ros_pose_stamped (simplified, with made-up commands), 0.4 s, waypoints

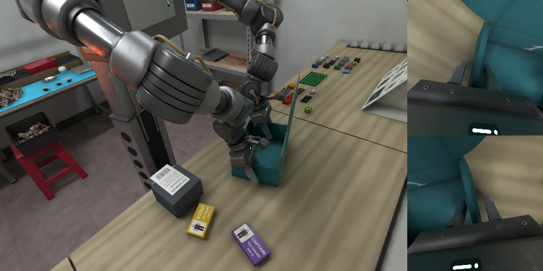R 500 -108 38, 40 3 -91, 7 -100 0, 40. L 483 121 38, 40 3 -92, 7 -100 0, 40. Base. Camera 633 -568 596, -44 65 -62, 87 48 -12
right_pose: {position: {x: 0.4995, y: -0.1078, z: 0.0385}, orientation: {x: -0.978, y: -0.035, z: -0.206, w: 0.008}}
right_gripper: {position: 0.0404}
left_pose: {position: {x: 0.4835, y: 0.1208, z: 0.0383}, orientation: {x: -0.978, y: -0.034, z: -0.204, w: 0.006}}
left_gripper: {position: 0.0404}
base: {forward: 0.0000, left: 0.0000, turn_left: 0.000}

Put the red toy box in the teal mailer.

right_pose: {position: {x: 0.4770, y: -0.1235, z: 0.1075}, orientation: {x: -0.979, y: -0.044, z: -0.199, w: 0.007}}
left_pose: {position: {x: 0.4617, y: 0.1252, z: 0.1081}, orientation: {x: -0.980, y: -0.068, z: -0.185, w: -0.008}}
